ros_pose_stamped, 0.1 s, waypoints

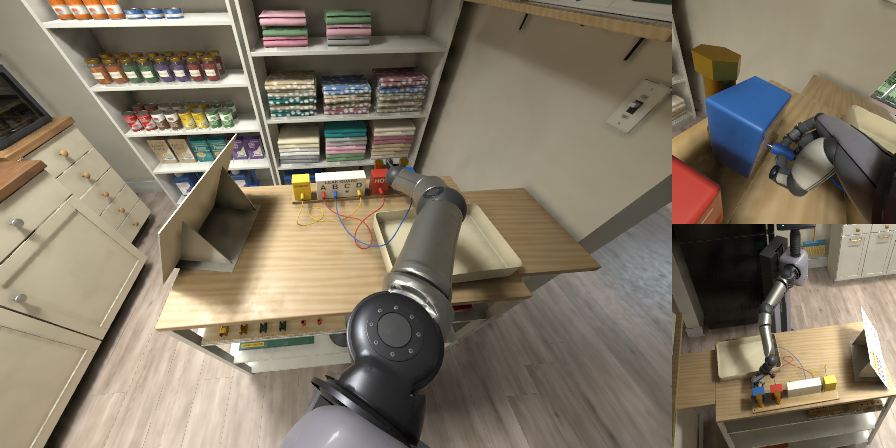R 208 -794 886, 28 -38 -88, -80 -60 0, 1, tips 12 28 89, 16 47 92, 5 38 53, -9 36 48. Base. Head -58 49. Camera 89 -69 1472, 35 -56 -75, -85 -52 0
pose: {position: {x: 0.2076, y: -0.7943, z: 0.8856}, orientation: {x: 0.867, y: -0.435, z: 0.218, w: 0.109}}
gripper: {position: 0.0013}
thumb: {thumb_x: 0.0119, thumb_y: 0.0285, thumb_z: 0.0891}
index: {index_x: 0.0157, index_y: 0.0468, index_z: 0.0924}
middle: {middle_x: 0.0051, middle_y: 0.0379, middle_z: 0.0533}
ring: {ring_x: -0.0086, ring_y: 0.0359, ring_z: 0.0475}
base: {forward: 0.0000, left: 0.0000, turn_left: 0.000}
head: {pan: -1.020, tilt: 0.852}

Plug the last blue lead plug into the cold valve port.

pose: {position: {x: 0.2118, y: -0.7958, z: 0.8864}, orientation: {x: 0.868, y: -0.433, z: 0.216, w: 0.107}}
gripper: {position: 0.0000}
thumb: {thumb_x: 0.0171, thumb_y: 0.0478, thumb_z: 0.0778}
index: {index_x: 0.0198, index_y: 0.0266, index_z: 0.0774}
middle: {middle_x: 0.0051, middle_y: 0.0376, middle_z: 0.0529}
ring: {ring_x: -0.0086, ring_y: 0.0358, ring_z: 0.0465}
base: {forward: 0.0001, left: -0.0002, turn_left: 0.001}
head: {pan: -1.017, tilt: 0.852}
